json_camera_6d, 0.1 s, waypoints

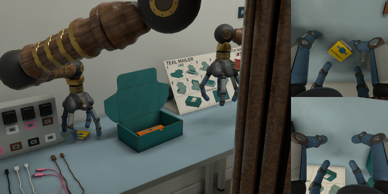R 338 3 1252, 4 94 34, -99 -2 17, 95, tips 0 -57 178, 58 0 178, -1 57 178, -57 0 179. L -289 145 1258, 4 94 34, -31 33 -89, 80, tips 0 50 179, 84 0 187, 0 -50 179, -90 0 187. Base. Camera 590, -4 -94 -34
{"right": {"position": [0.338, 0.003, 1.252], "rotation": [-0.163, 0.341, -0.926, -0.986, -0.020, 0.166], "gripper": 0.095, "thumb": [0.000, -0.057, 0.178], "index": [0.058, 0.000, 0.178], "middle": [-0.001, 0.057, 0.178], "ring": [-0.057, 0.000, 0.179]}, "left": {"position": [-0.289, 0.145, 1.258], "rotation": [0.950, 0.070, -0.304, -0.310, 0.331, -0.892], "gripper": 0.080, "thumb": [0.000, 0.050, 0.179], "index": [0.084, 0.000, 0.187], "middle": [0.000, -0.050, 0.179], "ring": [-0.090, 0.000, 0.187]}, "base": [0.000, 0.000, 0.000]}

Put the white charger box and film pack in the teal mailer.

{"right": {"position": [0.339, 0.004, 1.252], "rotation": [-0.172, 0.336, -0.926, -0.984, -0.018, 0.176], "gripper": 0.096, "thumb": [0.000, -0.057, 0.178], "index": [0.058, 0.000, 0.178], "middle": [-0.001, 0.058, 0.178], "ring": [-0.059, 0.000, 0.178]}, "left": {"position": [-0.288, 0.149, 1.259], "rotation": [0.948, 0.070, -0.312, -0.317, 0.336, -0.887], "gripper": 0.078, "thumb": [0.000, 0.050, 0.179], "index": [0.077, 0.000, 0.188], "middle": [0.000, -0.049, 0.178], "ring": [-0.087, 0.000, 0.187]}, "base": [-0.001, 0.000, 0.000]}
